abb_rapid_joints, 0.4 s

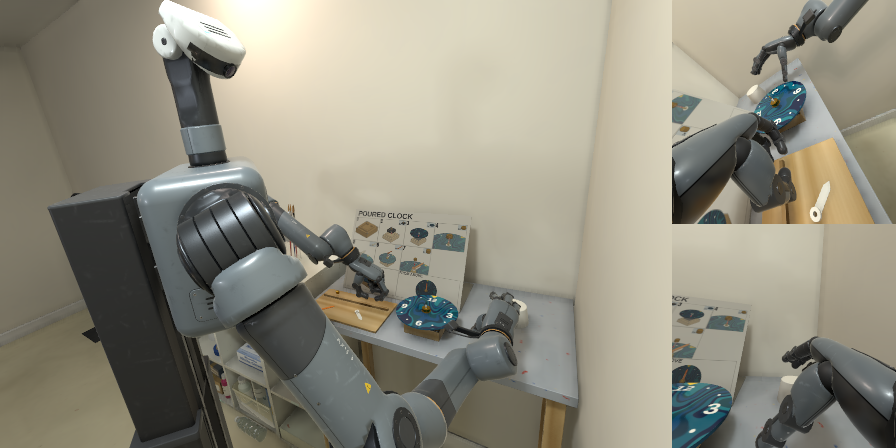R joints 20 24 -46 72 0 13 64, 626 2 77, 29 75 -60, 79 16 59, 96, tips 17 -13 122, 29 104 124, 6 107 125, -18 107 121. L joints 0 83 -48 131 23 -28 40, 404 230 63, 0 -1 -100, -82 57 0, 9, tips 17 -29 108, 26 -64 109, 6 -43 74, -13 -40 67. Torso joints 778. Base. Camera 105 -595 592, 24 92 -30, 95 -28 -11
T_ROB_R: MoveAbsJ [19.9,24.0,-45.7,72.4,0.2,13.3,64.4], vmax, fine, tool0;
T_ROB_R: g_MoveTo 96.0;
T_ROB_R: Set_thumb [16.8,-13.1,121.7];
T_ROB_R: Set_index [28.9,104.3,124.1];
T_ROB_R: Set_middle [5.6,107.1,124.7];
T_ROB_R: Set_ring [-18.0,106.9,121.4];
T_ROB_L: MoveAbsJ [0.3,83.1,-48.5,130.9,23.4,-28.0,39.7], vmax, fine, tool0;
T_ROB_L: g_MoveTo 8.6;
T_ROB_L: Set_thumb [17.2,-28.7,107.6];
T_ROB_L: Set_index [25.5,-64.0,109.0];
T_ROB_L: Set_middle [5.6,-43.4,74.5];
T_ROB_L: Set_ring [-13.1,-40.0,66.8];
Set_torso [778.0];
Set_base [0.0,0.0,0.0];

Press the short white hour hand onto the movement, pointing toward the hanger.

T_ROB_R: MoveAbsJ [19.9,23.9,-45.6,72.3,0.2,13.3,64.4], vmax, fine, tool0;
T_ROB_R: Set_thumb [17.0,-12.6,121.6];
T_ROB_R: Set_index [29.3,106.0,124.1];
T_ROB_R: Set_middle [5.6,107.4,124.6];
T_ROB_R: Set_ring [-17.6,106.9,121.5];
T_ROB_L: MoveAbsJ [-22.2,63.0,-34.7,130.7,-6.5,-52.3,71.6], vmax, fine, tool0;
T_ROB_L: g_MoveTo 9.1;
T_ROB_L: Set_thumb [17.1,-28.8,107.6];
T_ROB_L: Set_index [25.3,-63.3,109.0];
T_ROB_L: Set_middle [5.6,-43.4,74.6];
T_ROB_L: Set_ring [-13.3,-40.0,66.1];
